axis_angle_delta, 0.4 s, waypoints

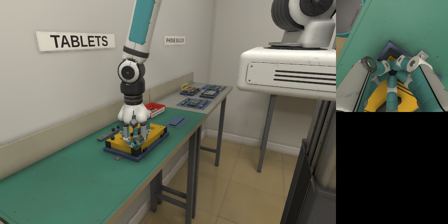R 483 148 57, 1 0 -100, 95 -31 1, 9, tips 0 -11 145, 12 -4 145, 7 11 146, -7 10 145, -11 -3 145. Base. Camera 105 640 401, 43 -83 -35, -89 -46 1

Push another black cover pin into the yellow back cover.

position: 0.0 0.0 -0.4; rotation: 0.17 0.62 -0.76 0.5; gripper: 3.6; thumb: 0.0 2.9 -2.3; index: -3.8 1.3 -3.6; middle: -2.4 -3.5 -3.8; ring: 2.4 -3.2 -3.7; little: 3.8 1.2 -3.7
base: 0.0 0.0 0.0
